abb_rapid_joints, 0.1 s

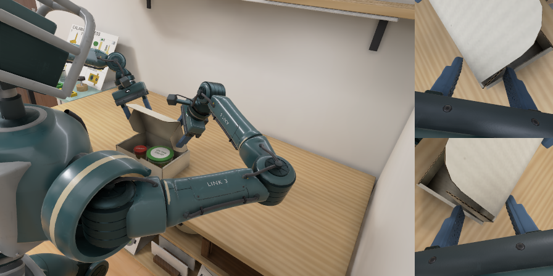R joints 87 36 -74 101 -76 75 101, 452 -30 136, -1 53 -85, 60 68 43, 60. L joints 126 48 -125 104 -44 57 77, 451 140 132, 1 -53 -85, -65 65 -41, 60. Torso joints 270. Base. Camera -145 -535 597, 72 47 -51, 59 -81 8
T_ROB_R: MoveAbsJ [87.3,36.1,-74.5,101.1,-75.6,75.0,101.3], vmax, fine, tool0;
T_ROB_R: g_MoveTo 60.3;
T_ROB_L: MoveAbsJ [125.7,48.5,-125.3,104.3,-43.6,56.5,76.7], vmax, fine, tool0;
T_ROB_L: g_MoveTo 60.3;
Set_torso [270.5];
Set_base [0.0,0.0,0.0];

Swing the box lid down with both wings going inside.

T_ROB_R: MoveAbsJ [86.6,40.8,-76.5,113.9,-88.4,67.2,106.2], vmax, fine, tool0;
T_ROB_R: g_MoveTo 60.0;
T_ROB_L: MoveAbsJ [127.0,55.2,-125.3,117.1,-60.9,46.0,84.6], vmax, fine, tool0;
T_ROB_L: g_MoveTo 60.2;
Set_base [-0.1,0.1,0.0];
